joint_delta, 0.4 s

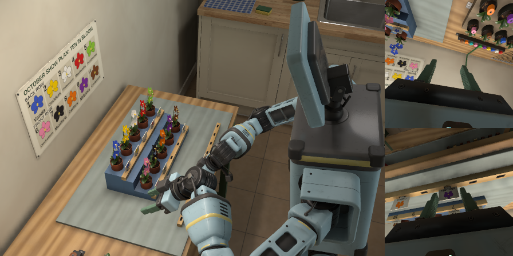R joints 51 21 -69 109 18 -93 71, 440 -60 877, 50 0 -87, 1 100 0, 53. L joints 91 65 -75 130 46 -79 70, 495 288 1132, 75 5 -66, -6 100 0, 59. Torso joints 507. Base. Camera 168 997 2124, 20 -72 -66, -96 -29 2

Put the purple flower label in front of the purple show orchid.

R502501497497501503501491
